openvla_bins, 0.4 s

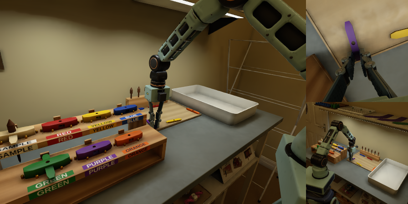R 7 101 792, -7 94 35, 87 -11 48, 15. Base. Camera 409, 7 -93 -36

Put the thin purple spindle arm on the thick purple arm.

128 70 86 128 126 127 0 128 128 128
